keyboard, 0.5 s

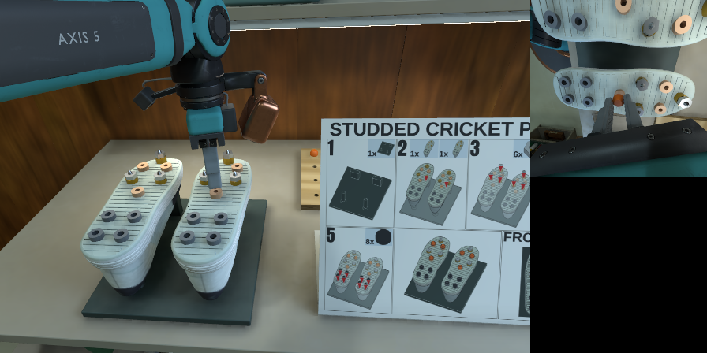R -97 302 459, 2 99 -10, -18 10 98, 20. Base. Camera 478, -3 55 83, 100 5 0

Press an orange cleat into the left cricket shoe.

> f10 x10
